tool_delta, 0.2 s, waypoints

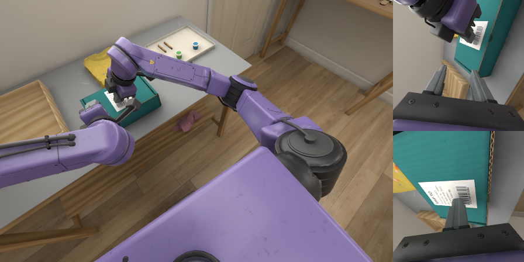R -284 459 380, -49 87 6, 53 35 -77, 0. L -283 386 268, -54 48 69, 30 87 -38, 50. Base. Camera 553, 0 88 47, 100 0 0

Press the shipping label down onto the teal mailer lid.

R502486453500500500500 L500500500 B500500500
